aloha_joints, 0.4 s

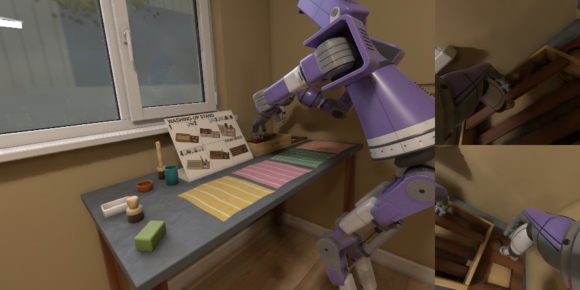R joints 59 36 -12 100 28 -89 24, 579 -314 162, -1 0 -100, 98 -18 -1, 28, tips 14 26 125, 21 68 125, 4 68 125, -13 69 122. L joints 95 -3 -86 61 32 -66 69, 609 -128 76, 3 -1 -100, -99 11 -4, 19, tips 15 -29 124, 21 -63 125, 4 -63 125, -12 -63 122. Torso joints 421. Base. Camera -208 930 329, 74 -64 -21, -66 -74 -8
[1.651, -0.055, -1.497, 1.072, 0.555, -1.151, 1.197, 0.20, 0.015, -0.029, 0.124, 0.021, -0.063, 0.125, 0.004, -0.063, 0.125, -0.012, -0.063, 0.122, 1.030, 0.633, -0.209, 1.752, 0.496, -1.555, 0.422, 0.29, 0.014, 0.026, 0.125, 0.021, 0.068, 0.125, 0.004, 0.068, 0.125, -0.013, 0.069, 0.122, 0.421, 0.000, 0.000, 0.000]

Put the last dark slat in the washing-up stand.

[1.625, -0.067, -1.504, 1.035, 0.532, -1.118, 1.200, 0.04, 0.015, -0.046, 0.118, 0.021, -0.053, 0.122, 0.005, -0.058, 0.124, -0.012, -0.060, 0.121, 1.030, 0.633, -0.209, 1.752, 0.497, -1.555, 0.422, 0.29, 0.015, 0.026, 0.125, 0.021, 0.067, 0.125, 0.004, 0.068, 0.125, -0.013, 0.068, 0.122, 0.421, 0.000, 0.000, 0.000]
